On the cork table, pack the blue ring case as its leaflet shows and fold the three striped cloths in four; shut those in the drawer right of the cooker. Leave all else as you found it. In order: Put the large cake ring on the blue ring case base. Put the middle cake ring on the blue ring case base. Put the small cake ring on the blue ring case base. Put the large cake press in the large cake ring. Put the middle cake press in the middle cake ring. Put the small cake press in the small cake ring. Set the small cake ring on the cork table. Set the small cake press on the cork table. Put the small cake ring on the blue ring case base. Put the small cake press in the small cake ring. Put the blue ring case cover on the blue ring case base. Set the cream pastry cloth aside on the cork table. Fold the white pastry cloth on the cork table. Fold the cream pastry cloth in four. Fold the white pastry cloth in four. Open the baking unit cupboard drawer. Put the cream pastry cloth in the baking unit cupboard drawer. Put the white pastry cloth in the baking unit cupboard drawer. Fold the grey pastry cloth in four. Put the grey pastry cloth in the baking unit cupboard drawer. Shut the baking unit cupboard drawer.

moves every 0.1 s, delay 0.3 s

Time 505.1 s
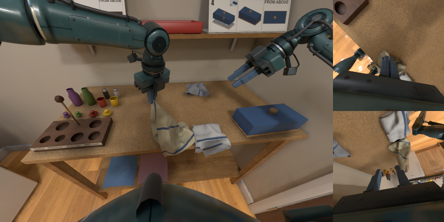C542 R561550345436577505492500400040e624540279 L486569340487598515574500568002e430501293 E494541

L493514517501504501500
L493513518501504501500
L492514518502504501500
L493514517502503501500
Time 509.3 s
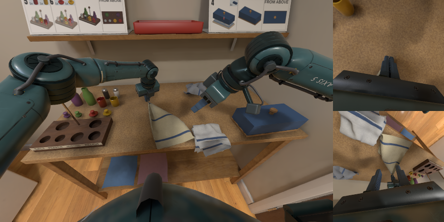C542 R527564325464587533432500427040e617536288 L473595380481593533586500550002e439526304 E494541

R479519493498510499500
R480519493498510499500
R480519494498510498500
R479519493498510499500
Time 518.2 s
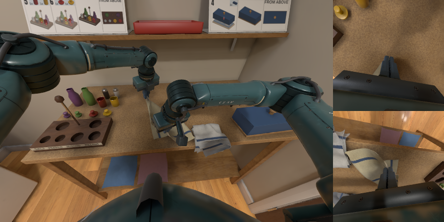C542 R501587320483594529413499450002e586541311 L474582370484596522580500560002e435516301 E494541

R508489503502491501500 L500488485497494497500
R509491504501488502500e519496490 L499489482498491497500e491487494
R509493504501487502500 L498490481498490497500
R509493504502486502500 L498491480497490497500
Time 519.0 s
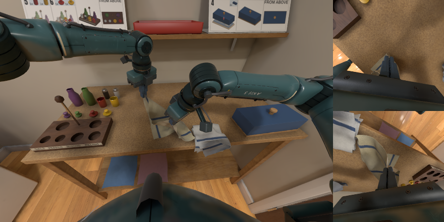C542 R507579322471592528430499428002e598538305 L474573357489599511567499574002e428509297 E494541

R509493504501486502500 L498492480498490496500
R510493504501487501500 L498492480498490497500e488490490
R510493504501487501500 L498491480497490497500e490489490
R510494504502486502500 L498491480497490497500
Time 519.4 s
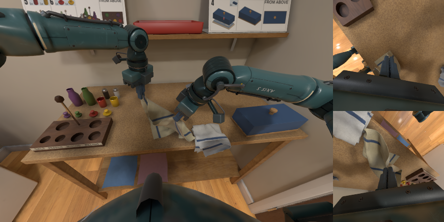C542 R511576324462590522448499415002e606540299 L473569347494600506554498584002e421505293 E494541

R509494504502486502500 L499492480497490497500
R509495504501487501500 L500492479498490497500
R508496504500488501500 L501493479499490497500
R508498504500488500500 L502493479499491497500
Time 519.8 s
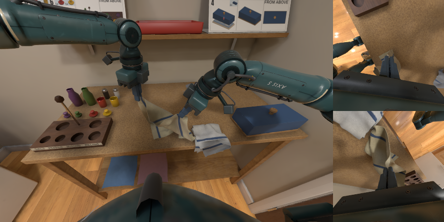C542 R516573326457589515466500406002e611540295 L473565338497600502540499591002e416501289 E494541

R508498504500488500500 L503494479499491498500
R507499504500488500500 L504495478499491499500
R507500504500488500500 L505495478500491499500
R507500504500488500500 L505495478500491498500e495490489
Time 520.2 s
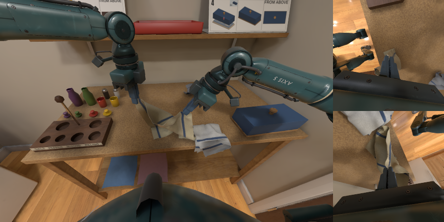C542 R519571328454588507484500401002e612541294 L473562329502600500527499596002e411499285 E494541

R507499504501488500500 L504495478500491498500e495489488
R507499504501488500500 L504495478499491498500
R507499504500488500500 L504495478499491498500
R507499504500488499500 L504495478500491498500
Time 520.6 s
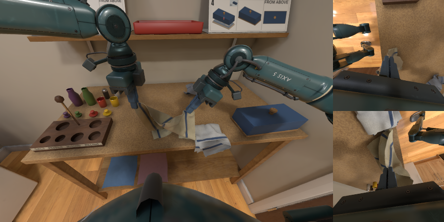C542 R522571330452588499501500400002e612542294 L475560320504600500514499599002e409495280 E494541

R507499504500489499500 L504495478500491498500
R507499504500489500500 L504494479500491498500
R507500503500488500500 L504495481499491498500
R506500503500489500500 L504496483499492499500
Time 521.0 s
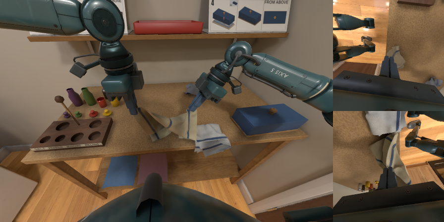C542 R525571331453588492517500401002e611543295 L477558311506600501502499600002e407492277 E494541

R504500502500493500500 L503497488500495499500
R502500502 L502498493500498500500
R501500501 L500500497
L500500499
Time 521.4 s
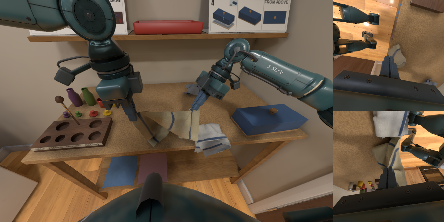C542 R528571333455588484534500406002e609543296 L479556302508600501488500599002e406489272 E494541

hold
hold
hold
hold
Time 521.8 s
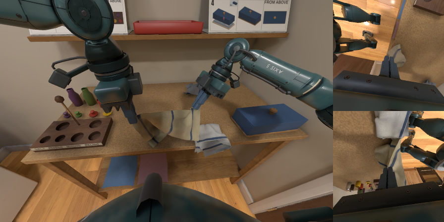C542 R528571333456588483535500406002e609543296 L479556301508600501487500599002e406489272 E494541

hold
hold
hold
hold
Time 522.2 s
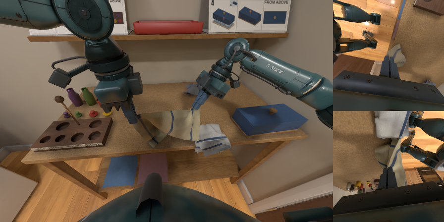C542 R528571333456588484535500406002e609543296 L479556301508600501488500599002e406489272 E494541

R500499498500499500500 L506496495500502501500
R500499496 L512493491500505502500e512491499
R501499495500499500500 L515491489500506502500
R501499495500498500500 L515491488500506502500
R500498496 L514491488500506502500
R500498495500498500500 L514491489500507502500
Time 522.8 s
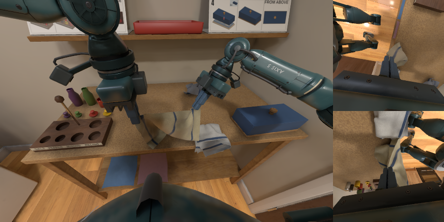C542 R528570332456588483536500407002e610543296 L483553298506600501493500600002e410486272 E494541

R501499495 L515491489500507502500
R501499495500498500500e502496498 L515491489499506502500e509496501
R500499496 L513492490500507502500e515494501
R500499497500499500500 L511493491500506503500
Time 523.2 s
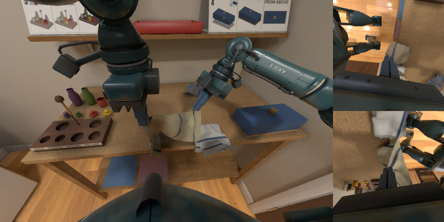C542 R529569330456588482538500407002e610543295 L489549293503600501503499600002e416483273 E494541

R500500497 L508495494500504502500
L505498497
L500500499
R499500499 L497503500
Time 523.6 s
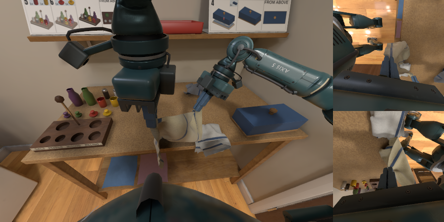C542 R529569328457588481539500408002e611542295 L494546290500600500511500599002e421481273 E494541

R499500498 L494508500
R499500497 L491511501500499500500
R498500496500501500500 L489514502
R498500495 L487516502500499500500
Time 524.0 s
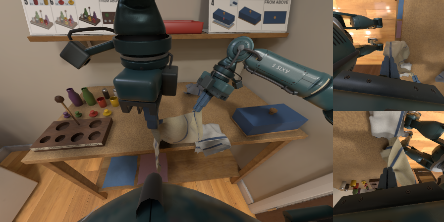C542 R528569328457588481539500408002e611542295 L493548289500600500511500599002e421482273 E494541

R498500496500501500500 L486517502500499500500
R498500496 L486517501500498500500
R498500496500501500500 L487516501
R498500495 L487516502500499500500
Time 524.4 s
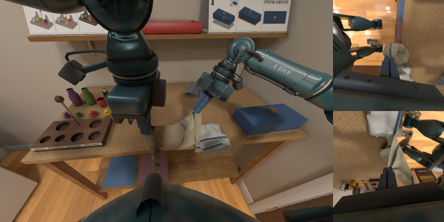C542 R528569326456588482538500408002e612542294 L489553290500600500510500600002e417483274 E494541

R498500495500501500500 L487517502500499500500
R498500496 L487517501500498500500e491504498
R498500496500501500500 L486516501
R498499496 L487515502500499500500
